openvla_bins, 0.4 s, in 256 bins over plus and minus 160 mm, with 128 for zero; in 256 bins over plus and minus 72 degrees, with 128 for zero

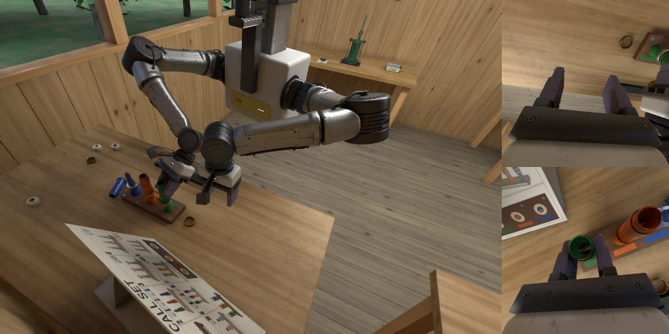R -271 68 749, -52 86 6, -75 -48 46, 29. L -82 74 644, -6 74 67, -90 -33 29, 60. Base. Camera 692, 6 -74 -67

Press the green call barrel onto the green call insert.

126 137 133 128 128 128 3 128 128 128 128 128 128 162 128 128 128
